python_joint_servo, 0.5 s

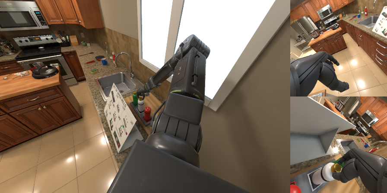R joints -1 113 -54 99 41 7 66, 357 -574 1096, 1 -1 -100, 100 -8 1, 9, tips 11 24 104, 13 56 105, 6 36 56, -8 34 51, -17 33 46. L joints -20 80 30 117 97 -66 6, 426 346 1253, -9 -24 -97, -94 34 0, 37, tips 12 -5 104, 13 -73 106, 5 -37 62, -9 -34 55, -18 -33 50. Torso joints 943. Base. Head -65 42. Camera 88 -76 1621, 31 -68 -67, -91 -42 0
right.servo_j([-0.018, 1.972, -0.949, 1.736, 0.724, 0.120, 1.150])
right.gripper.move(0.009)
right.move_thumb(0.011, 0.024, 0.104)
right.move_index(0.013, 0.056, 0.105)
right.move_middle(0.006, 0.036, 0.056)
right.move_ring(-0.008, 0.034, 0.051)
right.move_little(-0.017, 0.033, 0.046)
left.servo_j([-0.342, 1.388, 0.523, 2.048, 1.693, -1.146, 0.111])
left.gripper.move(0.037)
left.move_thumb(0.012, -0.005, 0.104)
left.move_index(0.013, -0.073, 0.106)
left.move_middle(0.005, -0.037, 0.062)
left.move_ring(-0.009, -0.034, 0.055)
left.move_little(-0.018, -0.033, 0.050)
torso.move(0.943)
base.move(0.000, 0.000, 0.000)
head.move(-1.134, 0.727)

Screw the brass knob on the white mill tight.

right.servo_j([0.540, 1.739, -1.107, 1.944, 0.754, -1.093, 1.911])
right.gripper.move(0.000)
right.move_thumb(0.015, 0.040, 0.099)
right.move_index(0.015, 0.042, 0.101)
right.move_middle(0.006, 0.037, 0.052)
right.move_ring(-0.008, 0.034, 0.049)
right.move_little(-0.017, 0.034, 0.044)
left.servo_j([-0.341, 1.391, 0.520, 2.047, 1.694, -1.142, 0.111])
left.move_middle(0.005, -0.036, 0.062)
left.move_ring(-0.009, -0.034, 0.056)
